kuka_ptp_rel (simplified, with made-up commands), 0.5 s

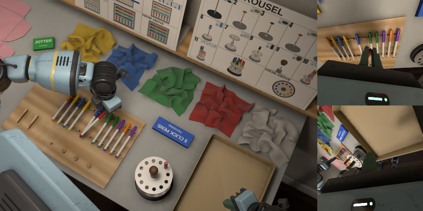R joints 121 31 -79 63 -66 89 -141, 625 -159 169, -10 51 -86, -11 -86 -50, 0. L joints 145 51 -119 95 108 -85 41, 517 329 107, -13 1 -99, 4 -100 -2, 10. Torso joints 354. Base. Camera 380 -150 1163, 25 33 -91, 80 -60 0

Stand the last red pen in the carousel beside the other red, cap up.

R: PTP_REL {A1 0.08, A2 -0.06, A3 0.01, A4 -0.07, A5 0.00, A6 0.06, A7 0.02}
R: GRIP(0.3)
L: PTP_REL {A1 4.66, A2 1.78, A3 7.15, A4 15.93, A5 -11.25, A6 11.62, A7 -2.26}
L: GRIP(0.0)
